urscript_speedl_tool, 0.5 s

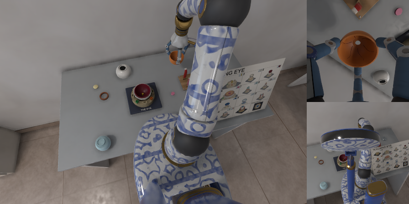R 131 596 580, 1 100 0, -85 1 -52, 74, tips 0 -45 146, 39 23 147, -39 22 146. Base. Head -15 64. Camera 762, 0 90 44, 100 0 0

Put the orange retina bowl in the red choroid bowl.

speedl(in_tool([0.047, 0.214, -0.029, 0.00, 0.00, 0.00]), a=5)
rq_move(149)
set_thumb([0.000, 0.000, 0.000])
set_index([0.000, 0.000, 0.000])
set_middle([0.000, 0.000, 0.000])
set_base([0.000, 0.000, 0.000])
set_head([0.00, 0.00])
